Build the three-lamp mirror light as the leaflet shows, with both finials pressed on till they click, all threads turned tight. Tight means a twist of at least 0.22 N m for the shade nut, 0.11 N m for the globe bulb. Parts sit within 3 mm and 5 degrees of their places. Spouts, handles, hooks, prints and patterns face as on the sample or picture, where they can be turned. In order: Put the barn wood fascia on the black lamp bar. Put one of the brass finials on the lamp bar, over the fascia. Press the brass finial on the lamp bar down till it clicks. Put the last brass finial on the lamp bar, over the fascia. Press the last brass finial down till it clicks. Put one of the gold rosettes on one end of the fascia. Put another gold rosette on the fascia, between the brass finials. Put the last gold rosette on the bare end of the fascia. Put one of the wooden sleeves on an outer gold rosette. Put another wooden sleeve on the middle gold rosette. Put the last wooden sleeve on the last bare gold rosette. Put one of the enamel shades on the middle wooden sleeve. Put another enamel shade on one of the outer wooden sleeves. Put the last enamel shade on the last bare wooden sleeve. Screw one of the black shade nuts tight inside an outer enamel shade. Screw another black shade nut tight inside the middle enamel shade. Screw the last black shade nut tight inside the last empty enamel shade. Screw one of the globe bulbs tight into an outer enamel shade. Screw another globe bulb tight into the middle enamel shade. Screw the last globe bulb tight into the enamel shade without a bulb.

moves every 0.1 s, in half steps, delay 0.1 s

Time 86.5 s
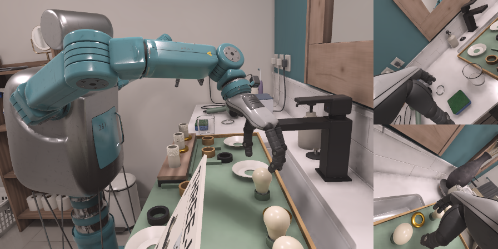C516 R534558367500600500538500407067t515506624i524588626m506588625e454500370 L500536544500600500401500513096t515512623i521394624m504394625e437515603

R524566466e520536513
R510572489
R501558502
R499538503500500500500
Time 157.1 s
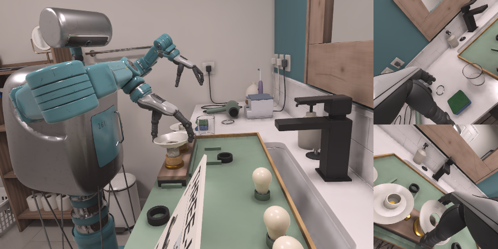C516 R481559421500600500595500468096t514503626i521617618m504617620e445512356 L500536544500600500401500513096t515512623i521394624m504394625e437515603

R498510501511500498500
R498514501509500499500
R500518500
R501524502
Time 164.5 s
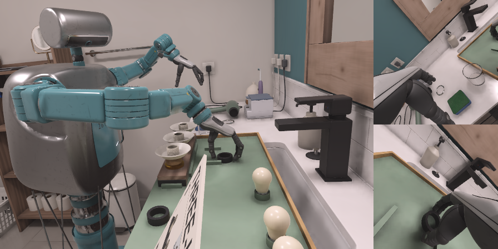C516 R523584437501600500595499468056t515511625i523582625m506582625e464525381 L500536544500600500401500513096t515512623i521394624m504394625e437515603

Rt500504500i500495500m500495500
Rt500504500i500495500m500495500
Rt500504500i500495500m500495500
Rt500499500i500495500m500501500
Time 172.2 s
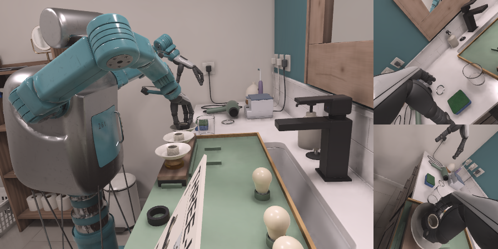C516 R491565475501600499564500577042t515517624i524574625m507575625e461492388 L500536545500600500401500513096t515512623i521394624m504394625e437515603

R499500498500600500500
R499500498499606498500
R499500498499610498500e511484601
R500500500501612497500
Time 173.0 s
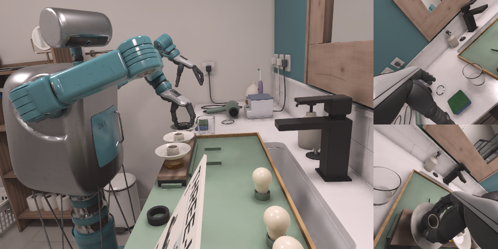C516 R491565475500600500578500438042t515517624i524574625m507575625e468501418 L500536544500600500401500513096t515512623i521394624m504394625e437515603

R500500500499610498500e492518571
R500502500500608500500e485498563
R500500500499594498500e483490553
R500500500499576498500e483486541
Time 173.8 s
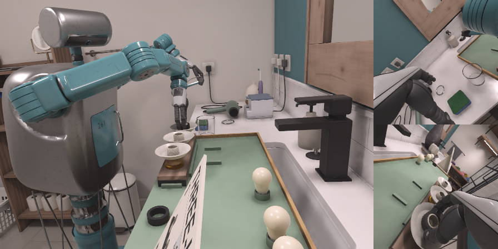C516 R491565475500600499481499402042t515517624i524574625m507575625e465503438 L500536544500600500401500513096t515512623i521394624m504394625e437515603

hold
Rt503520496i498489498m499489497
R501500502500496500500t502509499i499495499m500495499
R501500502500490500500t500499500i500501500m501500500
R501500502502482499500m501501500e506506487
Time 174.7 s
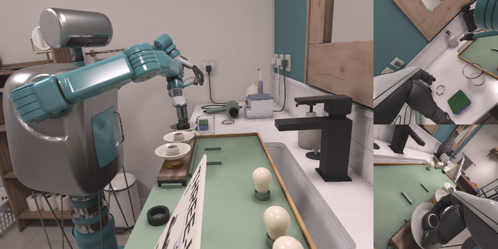C516 R491565475501600499508499400048t515514624i524577625m507578625e466505435 L500536544500600500401500513096t515512623i521394624m504394625e437515603

R500500500500404500500
R500502500500398500500t500499500e511496434
R500500500498396501500m499501500
R500500500499396503500e509508415
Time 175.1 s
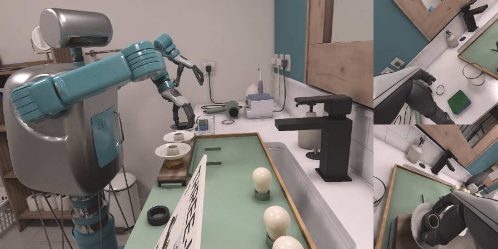C516 R491565475501600500571499430056t515511624i524582625m507582625e468504424 L500536544500600500401500513096t515512623i521394624m504394625e437515603

R500500500501396502500
R499500498500396500500e499516400
R499500498500396500500
R500500500498396501500
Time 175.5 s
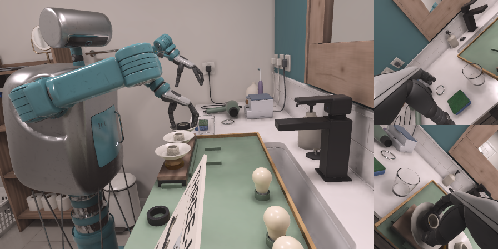C516 R491565475501600500600499499057t515511624i524582625m506582625e469505405 L500536544500600500401500513096t515512623i521394624m504394625e437515603

R500500500498394501500
R500500500500398500500e480518425
R502500499501404502500
R502500499499410503500
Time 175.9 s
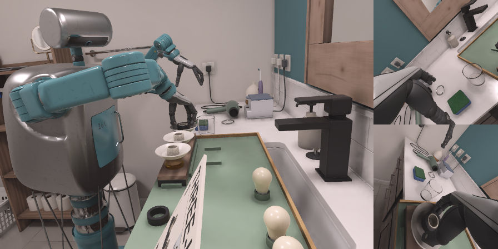C516 R491565475501600499573500568057t515511624i524582625m506582625e466510387 L500536544500600500401500513096t515512623i521394624m504394625e437515603

R503500501501412502500
R503500501500412500500
R502502499500412500500e510534517
R500502500500412500500
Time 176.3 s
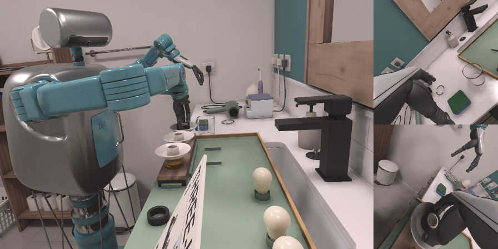C516 R491565475500600499517501598057t515511624i524582625m506582625e465515383 L500536544500600500401500513096t515512623i521394624m504394625e437515603

R498500501500406500500
R498500501500398500500
R500500500500394500500e523514591
R500502500499394498500
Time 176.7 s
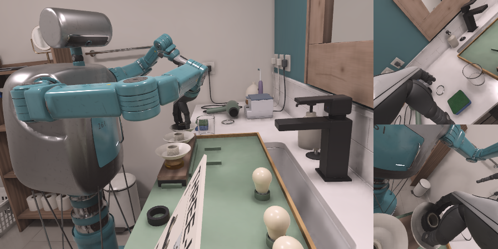C516 R491565475500600500449500586057t515511624i524582625m506582625e469523393 L500536544500600500401500513096t515512623i521394624m504394625e437515603

R500500500497394499500e512484610
R498500501497394499500e503472616
R501500502498394497500e495464614
R500500500498394497500e486468607
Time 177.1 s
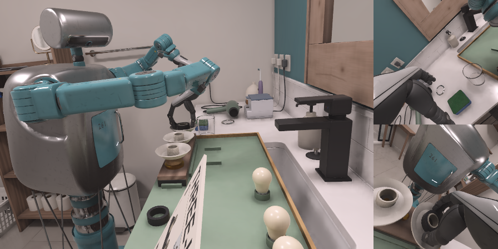C516 R491565475500600501403499526057t515511624i524582625m506582625e472521416 L500536544500600500401500513096t515512623i521394624m504394625e437515603

R502500499496396498500e476454599
R502500499496398498500e469438587
R502498499498408497500e472444562
R501498497499422498500
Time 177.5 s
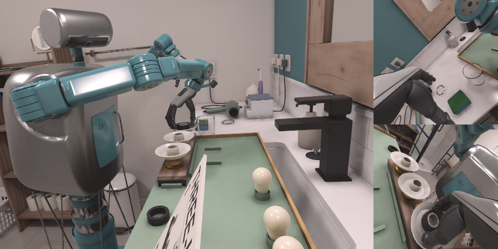C516 R491565475500600500412500453057t515511624i524582625m506582625e467512436 L500536544500600500401500513096t515512623i521394624m504394625e437515603

R501500497500446500500
R502500499500474500500
hold
hold
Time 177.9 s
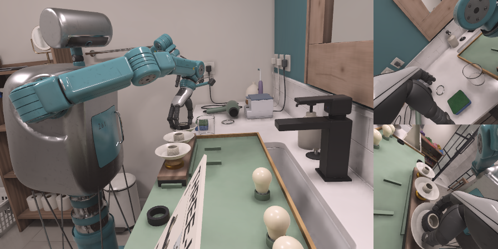C516 R491565475500600500431500427057t515511624i524582625m506582625e465507440 L500536544500600500401500513096t515512623i521394624m504394625e437515603

R500500500500506500500t500503500i500497500m500497500e498494504
R500500500500510500500t500506500i500495500m500495500
R501500502500518500500i500495500m500495500
R500500500500528500500t500505500i500495500m500495500
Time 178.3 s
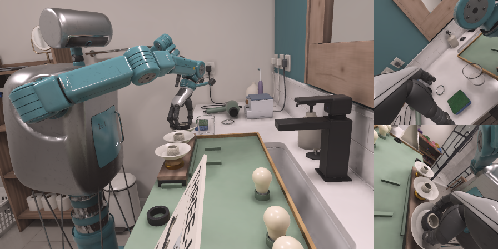C516 R491565475500600500428500431049t515514624i524579625m506579625e465507441 L500536544500600500401500513096t515512623i521394624m504394625e437515603

R500502500500548500500t500504500i500495500m500498500
R500502500500570500500t500499500i499500500m500499500e518532465
R502500499500590500500t501508499i499497500m500496499
R502500499500600500500t502517497i499493499m500492498e520504426
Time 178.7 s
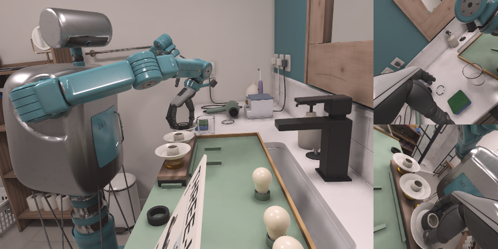C516 R491565475500600500406500466046t515516624i524577625m506577625e467510437 L500536544500600500401500513096t515512623i521394624m504394625e437515603

R500500500502604499500t502522495i499489498m500489497
R500500500502606499500t502520496e511482392
R500498500502606499500t502522495i498487498m500488497
R500498500500606500500e492472392
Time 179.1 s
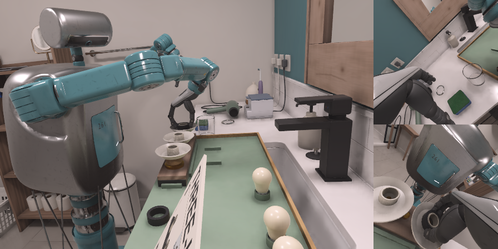C516 R491565475501600499408501540043t515519624i524576625m506576625e470510418 L500536544500600500401500513096t515512623i521394624m504394625e437515603

R502498499502606499500e482460398
R502498499502606499500
R502498499502606499500e464432433
R500498500502606499500
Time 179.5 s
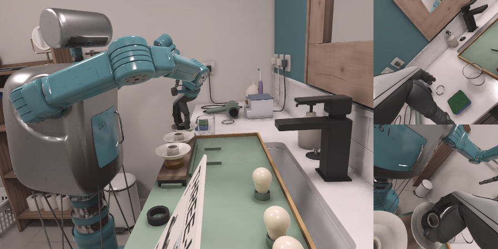C516 R491565475500600499463501593043t515518624i524576625m506576625e467502397 L500536544500600500401500513096t515512623i521394624m504394625e437515603

R499498503502606499500e445378513
R499498503502604499500
R499498503500604500500
R499498503500606500500
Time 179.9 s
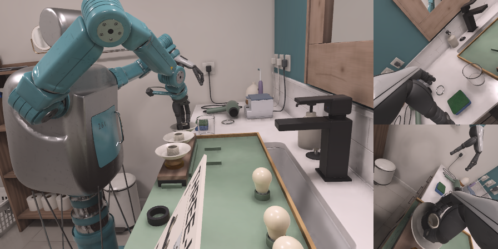C516 R490565475500600499538501592043t515518624i524575625m506575625e456478399 L500536544500600500401500513096t515512623i521394624m504394625e437515603

R500498500501604497500
R502498499501590497500
R503498498499552498500
hold
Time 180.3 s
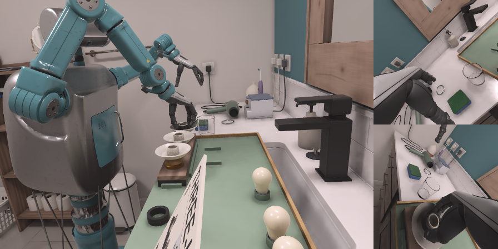C516 R490565475500600500588500548043t514518624i524575625m506575625e433461438 L500536545500600500401500513096t515512623i521394624m504394625e437515603

hold
hold
R500498500500494500500t501519497i499491499m500492498
R502498499502490499500t500507499i500497499m500497499
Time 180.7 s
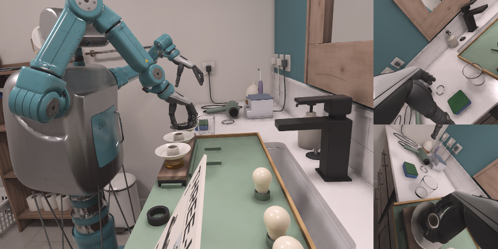C516 R491565475500600499589500546043t515518624i524575625m506575625e430461442 L500536544500600500401500513096t515512623i521394624m504394625e437515603

R502498499502480499500t500499500i500501500m500501500
R500498500500468500500t499499500
R499498503498450501500t499499500i500502500m500502500
R497500502498432501500t499498500i500502500m500502500
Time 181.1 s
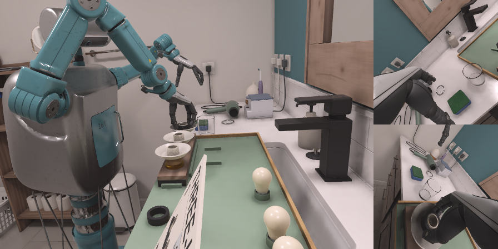C516 R491565475500600500579500562047t516515625i524577625m506576625e435461434 L500536544500600500401500513096t515512623i521394624m504394625e437515603

R497502502500416500500t499496500i500505500m500505500
R500502500500406500500t499495500m500505500
R507500496500400500500t500497500
R507500493500396500500t500499500e570668419
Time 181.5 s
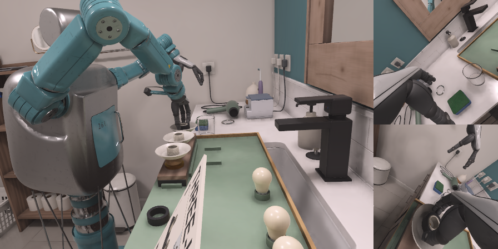C516 R490565476501600499527501596056t515511625i524581625m506582625e455477400 L500536544500600500401500513096t515512623i521394624m504394625e437515603

R502500496500394500500e549628491
R497500502501390502500
R497502502499390503500e533564576
R497502502498390501500
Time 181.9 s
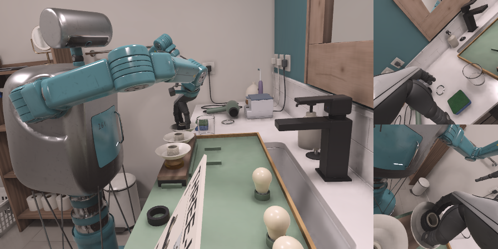C516 R491565475501600500452500587057t515511625i524582625m506582625e467507394 L500536544500600500401500513096t515512623i521394624m504394625e437515603

R498500504499390498500
R498500504497390499500
R497500502497390499500
R497500502497392499500
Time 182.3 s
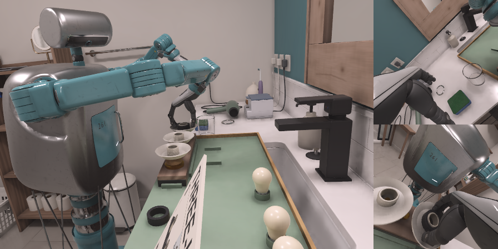C516 R491565475500600501404500526056t515511625i524582625m506582625e471515415 L500536544500600500401500513096t515512623i521394624m504394625e437515603

R497500502496406498500e483490590
R498498504496424498500e479470569
R499498503498452497500
R500500500499480498500
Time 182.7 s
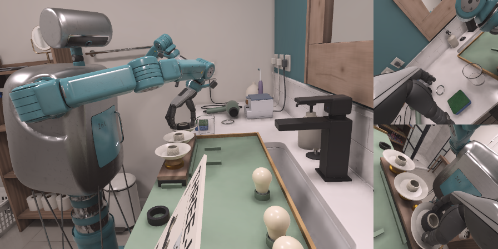C516 R491565475500600500406500465056t515511625i524582625m506582625e468513434 L500536544500600500401500513096t515512623i521394624m504394625e437515603

R502500499
hold
hold
hold
